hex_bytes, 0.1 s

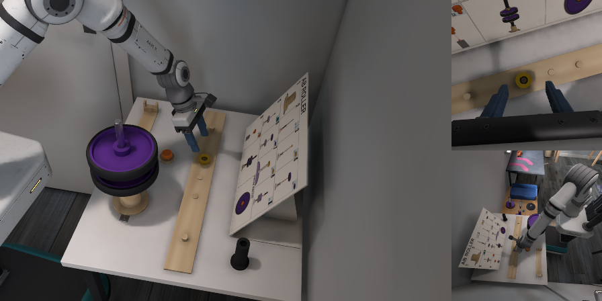R -13 852 827, 34 93 -13, -33 -1 -94, 60. Camera 952, 5 73 68, 100 -7 0

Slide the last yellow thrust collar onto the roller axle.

7E87EC8B18027F17F3745
